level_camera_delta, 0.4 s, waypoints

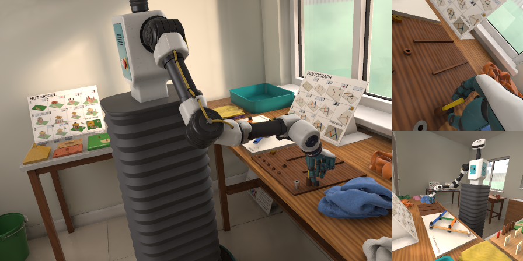R 350 590 1035, 0 100 0, 72 0 70, 25, tips 15 27 125, 24 67 125, 7 67 126, -10 40 66, -21 39 60. Base. Camera 634, -4 34 94, 99 12 0

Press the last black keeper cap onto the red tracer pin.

R500518500500500500486t500508500i500493500m500491500r500500500l500500500 B500500500
